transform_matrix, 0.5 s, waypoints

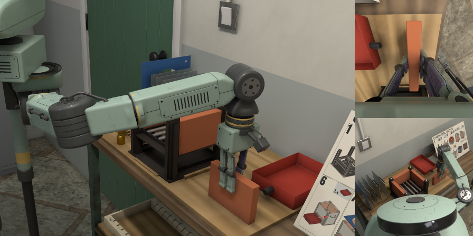R 745 -247 91, 0 0 -100, -82 -57 0, 22. Base. Camera 584 -1082 600, 3 92 -39, 100 -1 4
matrix: 0.575 -0.818 -0.005 0.745 -0.818 -0.575 0.000 -0.247 -0.003 0.004 -1.000 0.091; gripper: 0.022
base: 0.000 0.000 0.000

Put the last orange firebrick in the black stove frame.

matrix: 0.579 -0.815 0.001 0.730 -0.815 -0.579 0.002 -0.247 -0.001 -0.002 -1.000 0.135; gripper: 0.000
